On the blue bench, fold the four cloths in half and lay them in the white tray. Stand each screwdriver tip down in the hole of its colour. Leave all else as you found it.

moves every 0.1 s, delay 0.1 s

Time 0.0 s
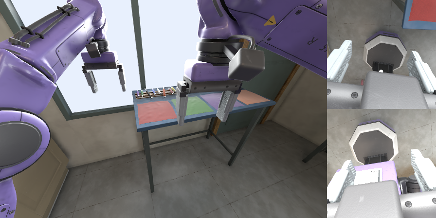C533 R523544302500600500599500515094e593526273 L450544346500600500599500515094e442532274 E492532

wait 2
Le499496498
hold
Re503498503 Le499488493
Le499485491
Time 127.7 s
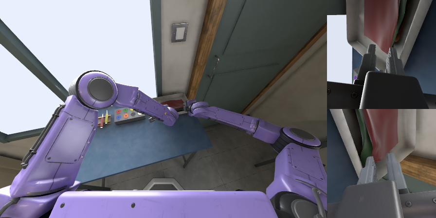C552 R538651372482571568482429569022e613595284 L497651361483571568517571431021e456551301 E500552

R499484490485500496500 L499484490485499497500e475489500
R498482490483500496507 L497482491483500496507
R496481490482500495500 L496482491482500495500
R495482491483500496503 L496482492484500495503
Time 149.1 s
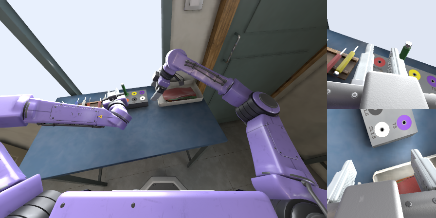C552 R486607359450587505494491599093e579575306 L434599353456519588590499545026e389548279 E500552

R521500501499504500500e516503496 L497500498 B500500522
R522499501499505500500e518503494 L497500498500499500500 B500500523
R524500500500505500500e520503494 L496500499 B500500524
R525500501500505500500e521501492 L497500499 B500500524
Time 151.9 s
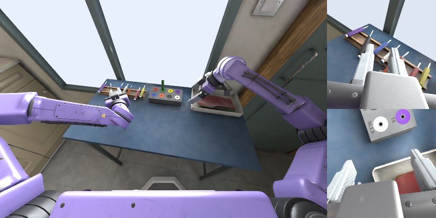C552 R539607355455587522530491595093e619575282 L437600354458519589590499543026e392548281 E500552

hold
L500499500
hold
hold
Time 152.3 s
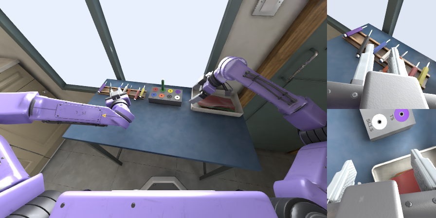C552 R539607355456587523531491595093e619575281 L438599354458519589590499543026e392547281 E500552

hold
L497501503498503501500
L494502506496506503500
L490503509494509505500
L488503511492512507500
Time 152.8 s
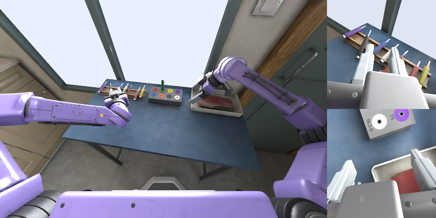C552 R539607355456587523531491595093e619575281 L436600356461521590592502539026e390547280 E500552

L486504512490514508500
L486504513490516508500
L486505513489516508500
L486505513489516508500
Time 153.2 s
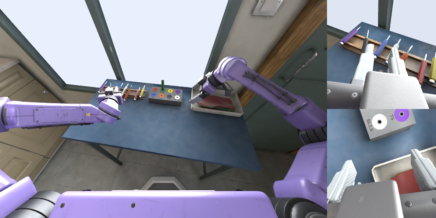C552 R539607355456587523531491595093e619575281 L432601360474529592596515522026e383547271 E500552

L486505513489516509500
L487505512490516509500
L487505511490516508500
L488505510490516508500
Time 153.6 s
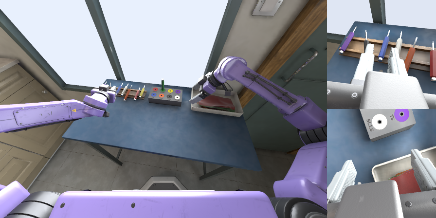C552 R539607355456587523531491595093e619575281 L427603365489539591596527500026e378548262 E500552

L488505510489516508500
L488506509489516509500
L489505509489516509500
L489505508489516509500
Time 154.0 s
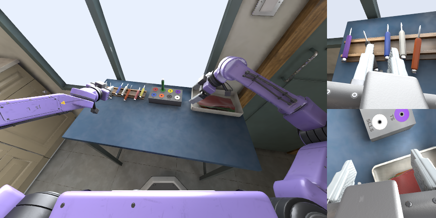C552 R539607355456587523531491595093e619575281 L422605368502550586591535478026e378545257 E500552

L489504508490515509500
L489504508492515510500
L489503508496514512500
L489502508499513514500
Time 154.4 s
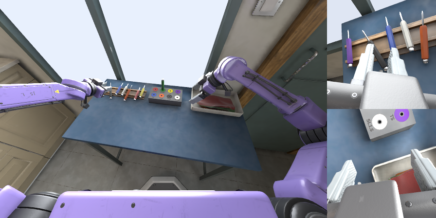C552 R539607355456587523531491595093e619575281 L418607371511560579580541457026e387532259 E500552

L489503508502513515500
L489503508502513516500
L489504508503513516500
L489503508503512516500
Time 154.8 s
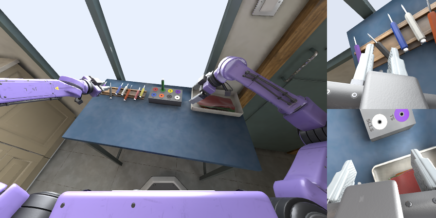C552 R539607355456587523531491595093e619575281 L415608374512562578563555446026e393528263 E500552

L490503508503512516500
L490503507503512516500
L490503507503513517500
L491503507503513516500
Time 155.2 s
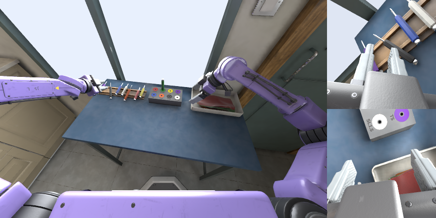C552 R539607355456587523531491595093e619575281 L411609377512561578542568440026e394528265 E500552

L491503507502513516500
L491503507502512516500
L491502506503512516500
L492503506503512516500
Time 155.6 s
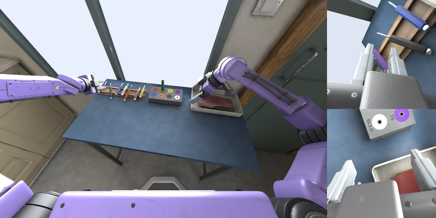C552 R539607355456587523531491595093e619575281 L408610379512562578518576437026e395529267 E500552

L492503506503513516500
L492503506503513516500
L493503505503513516500
L493503505503512516500
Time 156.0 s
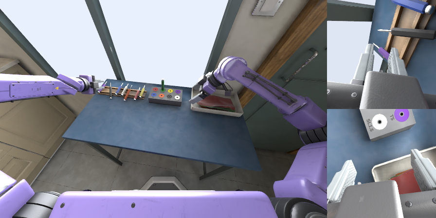C552 R539607355456587523531491595093e619575281 L405612381512561578492579439026e394531269 E500552

L494503504503512516500e502502505
L494503504503513516500e502502505
L494503504503513516500e502502505
L494503504503513517500e500504504
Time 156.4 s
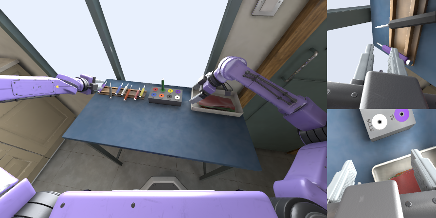C552 R539607355456587523531491595093e619575281 L403613383512561578468577445026e394532270 E500552

L494503504503513517500e499504504
L495503504502513517500e499504503
L495503504502513516500e499504504
L495503504503512516500e499504503
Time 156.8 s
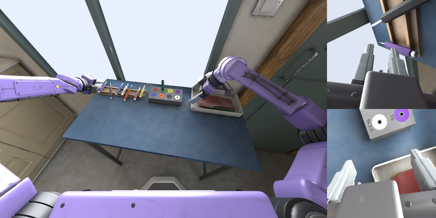C552 R539607355456587523531491595093e619575281 L401614384512562578444569454026e394533272 E500552

L495503504503513516500e499504503
L496503503503513516500e499504503
L496503503503513516500
L496503503503512516500
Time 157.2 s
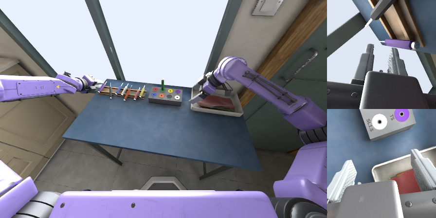C552 R539607355456587523531491595093e619575281 L399615386512562578425557466026e394534273 E500552

L495503503503512516500
L496503503503513516500
L496503503502513516500e501502504
L496503503502513516500e503501504
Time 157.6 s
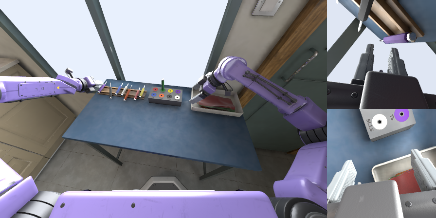C552 R539607355456587523531491595093e619575281 L397616387512561578411542481026e393536273 E500552

L497503502503512516500e503501504
L497504502503512516500
L497504502503512516500
L497503502503513516500
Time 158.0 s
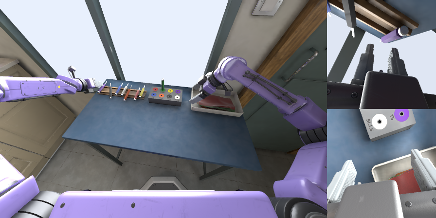C552 R539607355456587523531491595093e619575281 L396617388512562578403524496026e394537275 E500552

L498503501502512515500
L499502501502511513500
L499502501502509511500
L499502501502507508500e500501501
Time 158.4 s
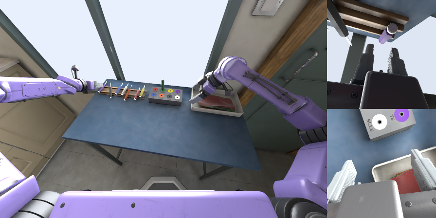C552 R539607355456587523531491595093e619575281 L396618388512562578401506511026e393538275 E500552

L499501500
L500501500500501502500
hold
L500500500
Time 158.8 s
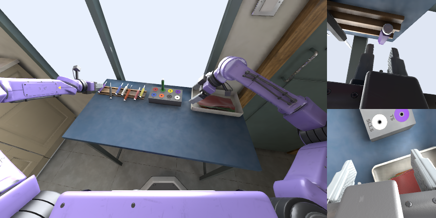C552 R539607355456587523531491595093e619575281 L395619388512562578401500515026e393538276 E500552

hold
hold
hold
L500499499
hold
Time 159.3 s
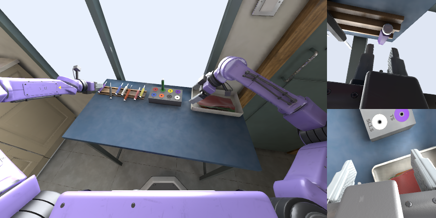C552 R539607355456587523531491595093e619575281 L395619388512562578401500515026e394538276 E500552

hold
hold
L500503500
L500505501500500500497
L500508501
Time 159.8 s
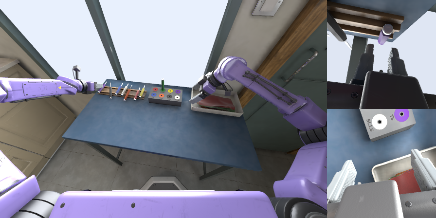C552 R539607355456587523531491595093e619575281 L395619388512562578401500515026e393538276 E500552

L500510502
L500511502
L500510501
L500509501
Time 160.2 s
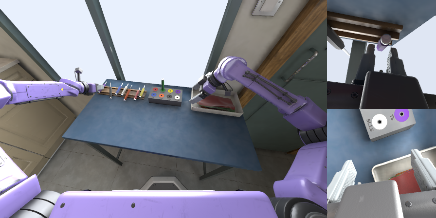C552 R539607355456587523531491595093e619575281 L395623389512562578401500515023e392541277 E500552

L500508501
L500508501
L500507501
hold
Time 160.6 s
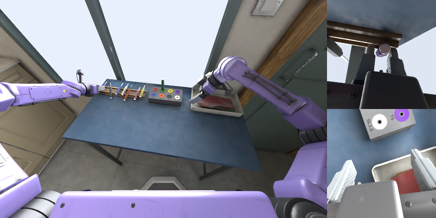C552 R539607355456587523531491595093e619575281 L395626389512562578401500515023e391544277 E500552

L500503500
hold
hold
hold
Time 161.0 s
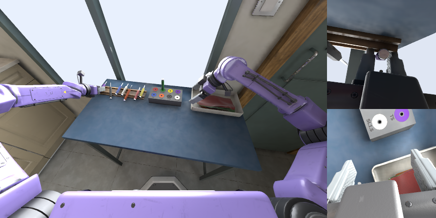C552 R539607355456587523531491595093e619575281 L395627389512562578401500515023e390545278 E500552

L500500500500500500477
hold
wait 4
L500496500
L500491500
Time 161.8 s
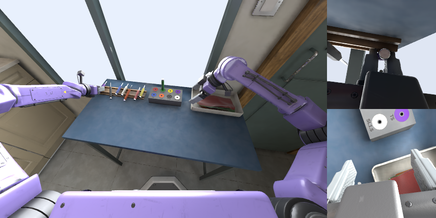C552 R539607355456587523531491595093e619575281 L395627389512562578401500515015e390545278 E500552

L501484500
L501480500
L502478499500498498500
L505478497499496495500
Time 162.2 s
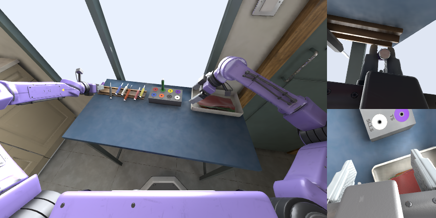C552 R539607355456587523531491595093e619575281 L395623389512562578401500515015e392541277 E500552

L516478491498493492500
L527477484497491489500
L540477477496490488500
L548477472496490487500
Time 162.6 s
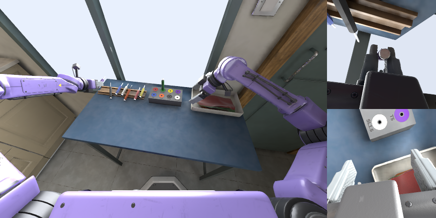C552 R539607355456587523531491595093e619575281 L400615387512562578401509508015e396533274 E500552

L554479470496490488500
L556482470496490488500
L555485473496490487500e511482484
L551487476496490487500
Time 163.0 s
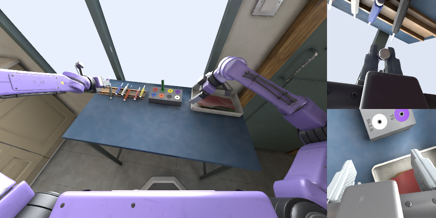C552 R539607355456587523531491595093e619575281 L418607377511563577403524495015e400524267 E500552

L545490482496489487500
L540492486496488487500
L536493489497488487500
L535493490497488487500
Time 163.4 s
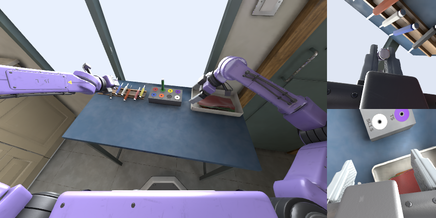C552 R539607355456587523531491595093e619575282 L434603370511565575410538480015e404520264 E500552

L534493491497488487500
L534494491496488487500
L534494492496488487500
L533495493497488487500
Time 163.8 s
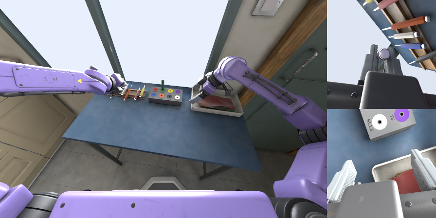C552 R539607355456587523531491595093e619575281 L447600367510566574421551466015e407518264 E500552

L533495493497488488500
L532495494497488487500e515496506
L531495494497488487500e516496506
L530495495497488487500e516496506
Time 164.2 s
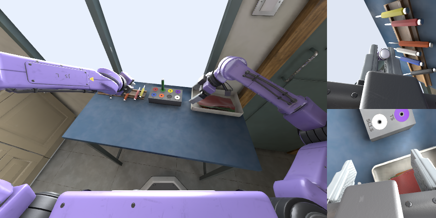C552 R539607355456587523531491595093e619575281 L458599364509567573436561453015e413516266 E500552

L530495495496488487500e519496505
L530495496496488487500e520496505
L529496497497488487500e520497504
L528496497497488487500e519497505
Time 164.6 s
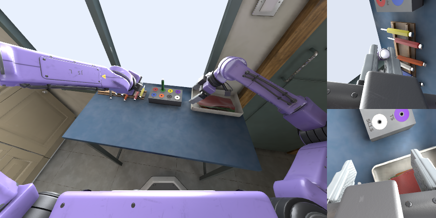C552 R539607355456587523531491595093e619575281 L469597363509569572455567441015e419515268 E500552

L527497497497488487500e519498504
L525497498497488487500e518498504
L525498498497488487500e518499504
L524497499497488487500
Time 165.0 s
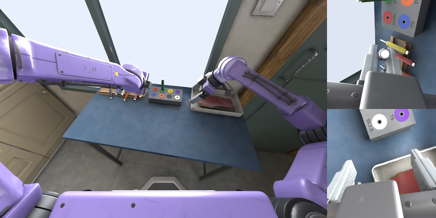C552 R539607355456587523531491595093e619575281 L479596362509570571475571434015e426514269 E500552

L524498499496488487500
L522498499496488487500
L521499500496488487500
L520499500497488488500
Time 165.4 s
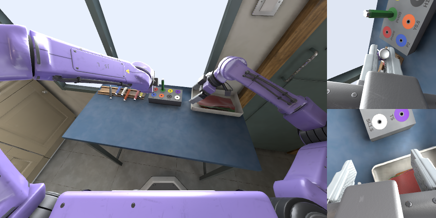C552 R539607355456587523531491595093e619575281 L487595362510571569497570428015e432513271 E500552

L519499501497487488500
L519499501497487488500
L518500502497487488500
L518500503497487488500
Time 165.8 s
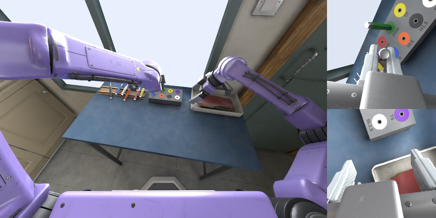C552 R539607355456587523531491595093e619575281 L494595362510572568519566427015e438514272 E500552

L518500504497487488500e515504506
L519500505497487488500e515505507
L519500507497486488500e516506508
L519501508497486489500
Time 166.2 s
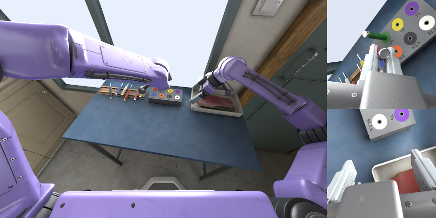C552 R539607355456587523531491595093e619575281 L501595364510573567540559430015e444515274 E500552

L519500509497486489500
L519500509497487489500
L518500509497487488500
L518500510497487488500
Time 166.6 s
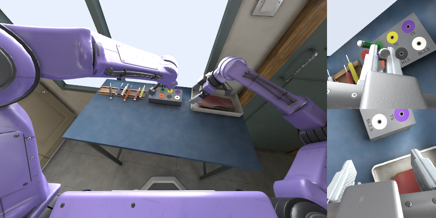C552 R539607355456587523531491595093e619575281 L507596367508575566559549436015e450518276 E500552

L517501510497486488500
L517501510497486489500
L515501510497486489500
L515500510498487488500
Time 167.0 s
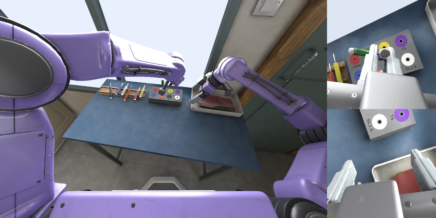C552 R539607355456587523531491595093e619575281 L514596370508576564576537446015e456521279 E500552

L513500509498487488500
L513500509498487488500
L511501507497487489500
L510502507497486489500e507510507
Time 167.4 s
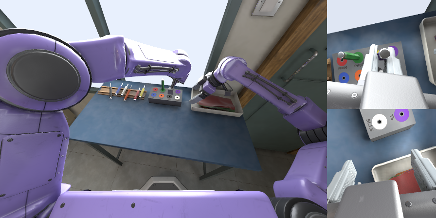C552 R539607355456587523531491595093e619575281 L519596374509577563588524459015e460524281 E500552

L508502506497486488500e502510508
L506502504497487489500e499509509
L504500503498491492500e498506506
hold
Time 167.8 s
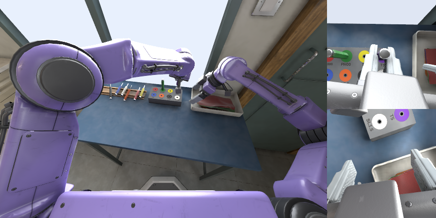C552 R539607355456587523531491595093e619575281 L522597376509578562596509474015e462528284 E500552

hold
hold
L500501500499497497500
L500502500498493494500
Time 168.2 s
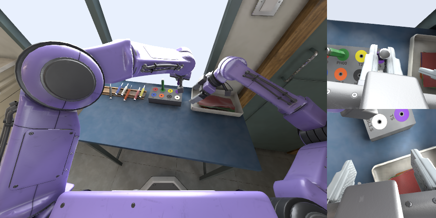C552 R539607355456587523531491595093e619575281 L522597377509578562597506478015e462529285 E500552

L500505500
L500507500
L500508500500499499500
L500507500
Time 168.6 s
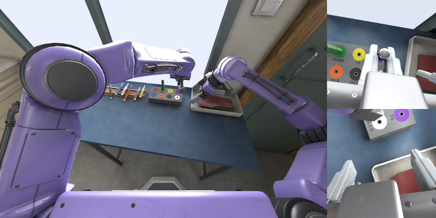C552 R539607355456587523531491595093e619575281 L522598377509579561599500484015e462529285 E500552

hold
hold
hold
L500501500
